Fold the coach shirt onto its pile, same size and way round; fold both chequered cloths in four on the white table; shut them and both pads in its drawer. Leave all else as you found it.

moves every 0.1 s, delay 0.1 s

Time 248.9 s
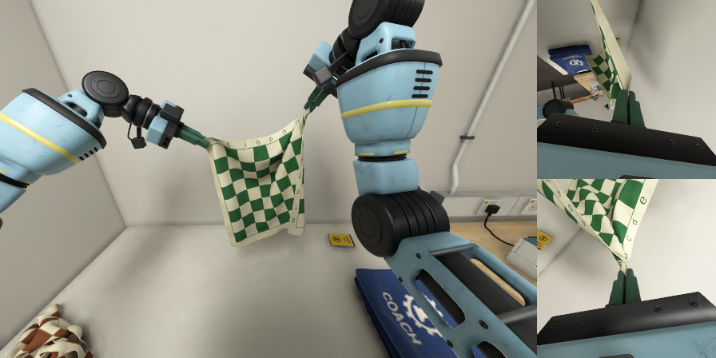C525 R527511373471564571419444517002e550546306 L460531369577555534495453588002e390542291 E500525

R504510505492507513500 L496498506505497505500
R505510505492507513500e504504501 L496498505505497506500
R505511505492507514500e508506502 L496499505505496506500
R505511505492506514500e506507501 L497499506505496505500
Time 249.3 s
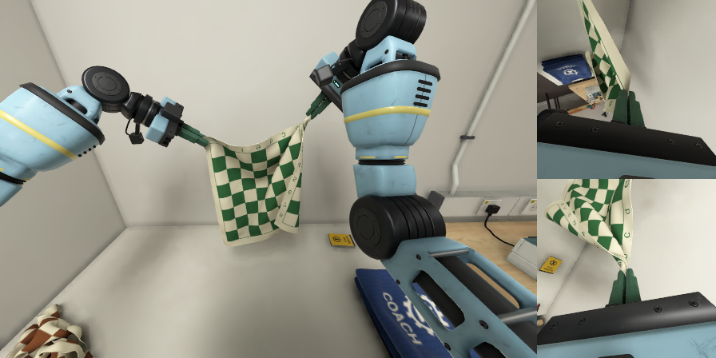C525 R529516375463566566436431534002e551549306 L459531372570559542495446584002e390540290 E500525

R505511505492506514500 L497499506505497505500
R504510505492506514500 L496499506505497505500
R504510505492506514500 L496499506505497505500e499493498
R504510505492506514500e504507501 L496499506505497505500
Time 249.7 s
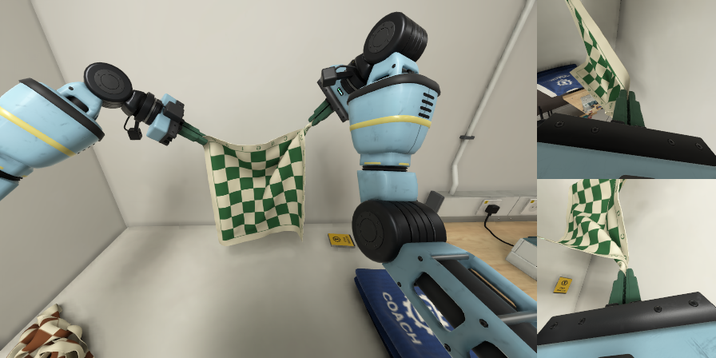C525 R531521377456565562453425546002e551552306 L457531374564560548495441580002e390538290 E500525

R505510505492507514500e508508501 L497498505504497505500
R506510506492507514500e505507501 L497498505504496505500
R505510506492506514500e501507501 L496499506505496505500
R504510505492506513500 L496499506505497505500
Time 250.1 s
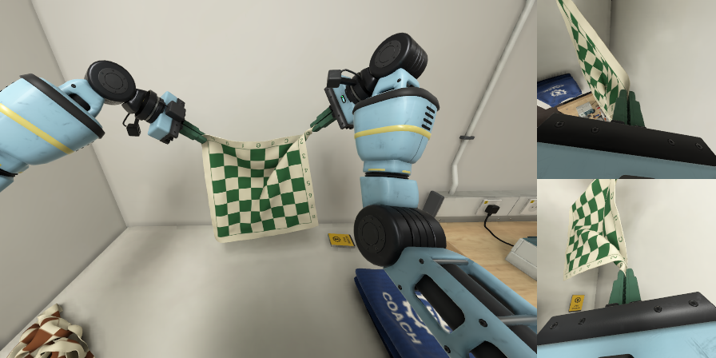C525 R533525380449563559474424559002e553555307 L456530377557561555496435576002e390536289 E500525

R504508504493506512500 L496498505504498505500
R503506504494505510500 L497498503504498504500
R503506503495503508500 L498500503503498503500
R502505502497502506500 L499500502502498502500
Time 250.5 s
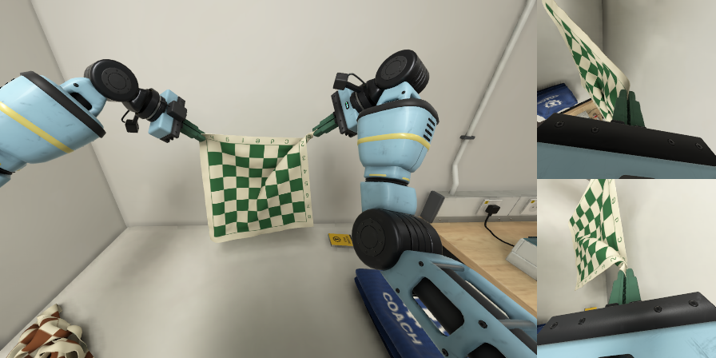C525 R535529382442559556494428569002e552558306 L454530379549561562498430571002e390535289 E500525

R501502501498502503500
hold
L499499500
hold
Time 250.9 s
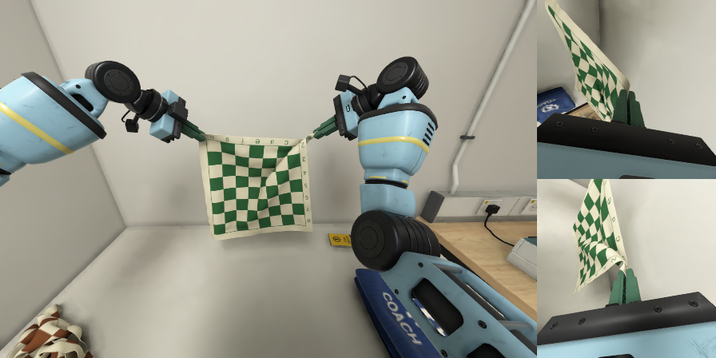C525 R535530382441558556498430571002e552558306 L454530379548561563497429571002e390534288 E500525

hold
hold
hold
hold
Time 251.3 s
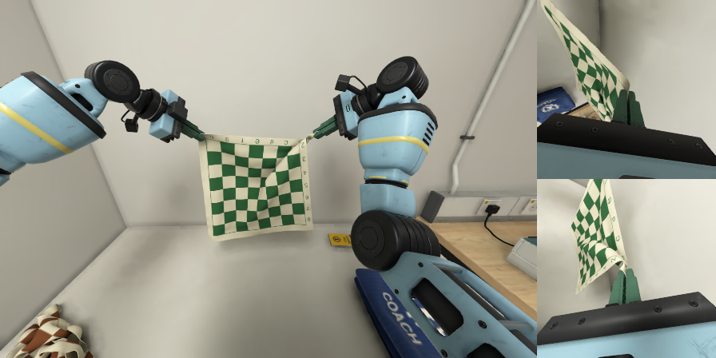C525 R535530382441558556498430571002e552558306 L454530380548561563497429571002e390534288 E500525

hold
hold
hold
hold
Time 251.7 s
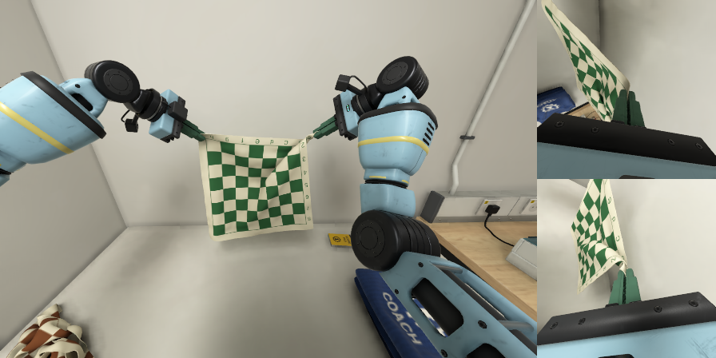C525 R535530382441558556498430571002e552558306 L454530380548561563497429571002e390534289 E500525

hold
hold
hold
hold
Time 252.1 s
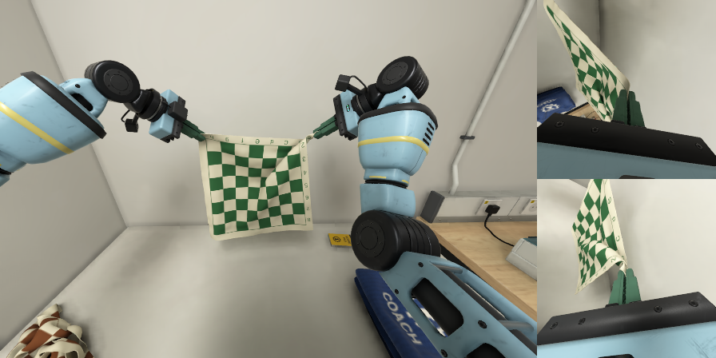C525 R535530382441558556498430571002e552558306 L454530380548561563497429571002e390534289 E500525

hold
hold
hold
R500500500502498499500
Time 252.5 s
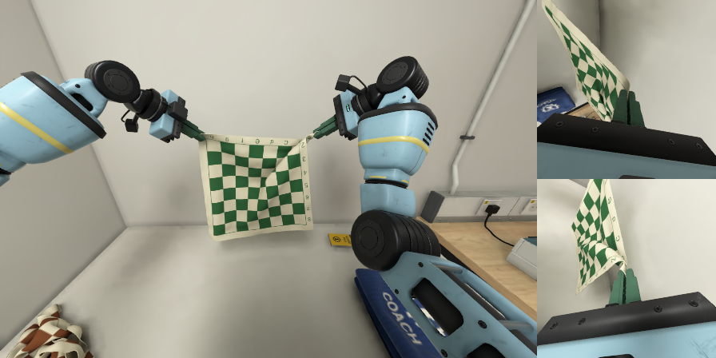C525 R535530382441558556498430571002e552558306 L454530380548561563497429571002e390534289 E500525

R500500501504497497500
R500501501506495495500 L500501501
R501501501507493493500
R501501501509492492500 L500501501501500500500
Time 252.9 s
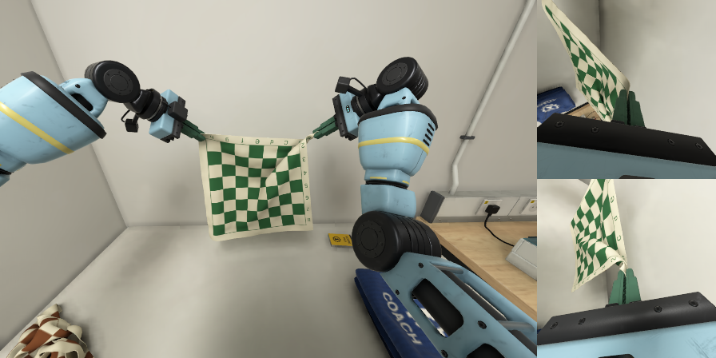C525 R535530382441558556490425566002e553559307 L454530380548561563497429571002e390535289 E500525

R501500500511491491500
R501501500512490490500 L500501501
R501501501511489489500 L500501501501501500500
R501501501511489490500
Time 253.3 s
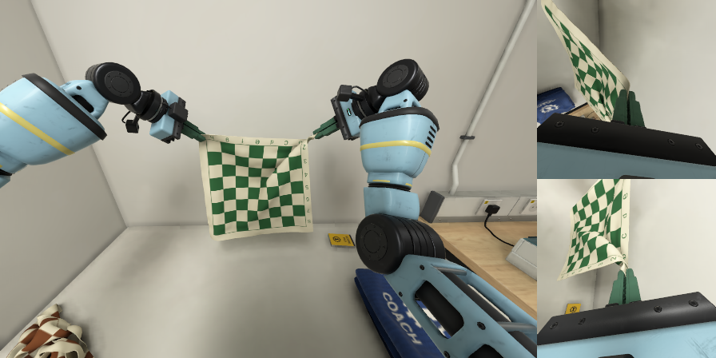C525 R536530382441557557473419553002e555560307 L454530380548561563497429570002e390535289 E500525

R501500501512490490500 L499500501
R500501501512490490500
R500500501511489490500 L500501501501500501500
R501501501511490490500
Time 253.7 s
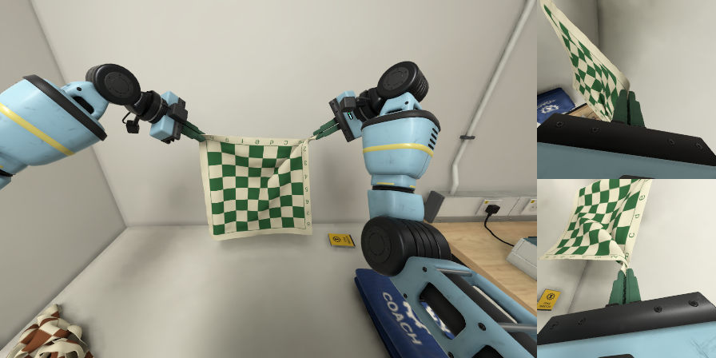C525 R536531383441556558452418530002e559561307 L454530380548560563498428570002e390535289 E500525

R502501501512490489500 L500501501501500500500
R501501501512490489500
R501501500511490489500 L499501500
R501501500511490489500 L499501500501500500500
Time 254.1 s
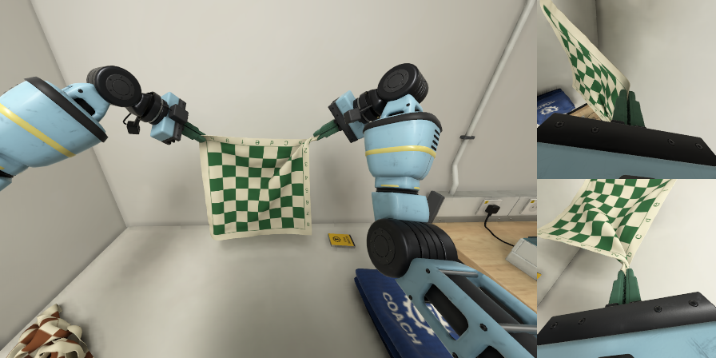C525 R536531383441555559438422511002e561562307 L454531381548560564498428569002e389536289 E500525

R501501501512490490500 L500501501
R501501501512490490500 L500500501
R501501501511490489500 L500500501501500500500
R501500501511490489500
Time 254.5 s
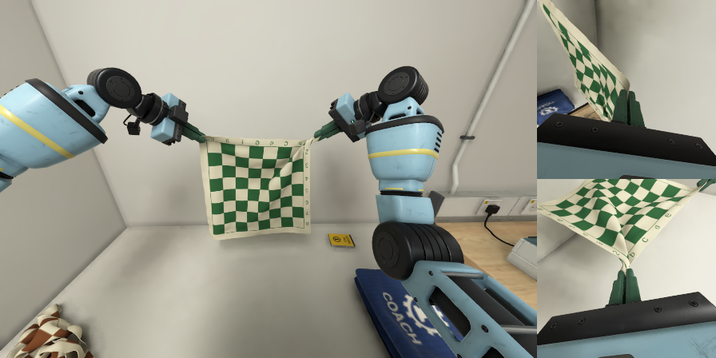C525 R537531384441555559427433488002e564564307 L454531381548559564498427568002e389536289 E500525

R501500500512490489500
R501500500512490490500 L499501501
R501501501511490490500 L500501501501500500500
R501501501511490489500 L500501501
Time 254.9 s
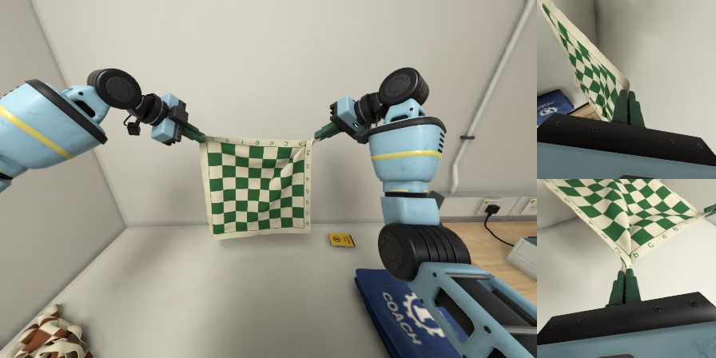C525 R537531384441554560420450466002e566564307 L453531381548559565498427568002e389536289 E500525

R501501501512490489500
R501500500512491489500 L499501501501500500500
R501501500511491489500
R501501501511491489500
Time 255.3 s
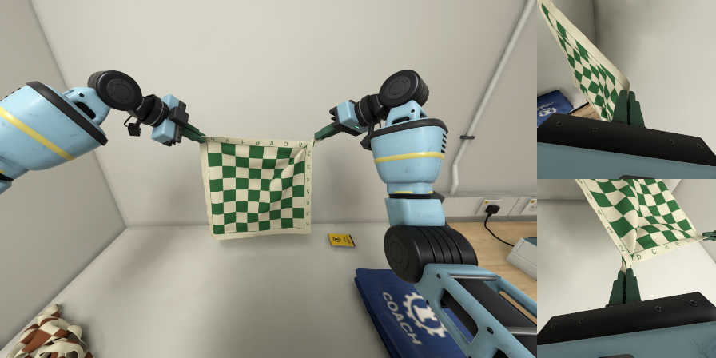C525 R538532384441553561420473446002e570565306 L453532382548558566498426567002e389537288 E500525

R501501501511491489500 L500500501
R502501501512490489500 L500501501501500500500
R502501501512490489500
R502501501512491489500 L499501500
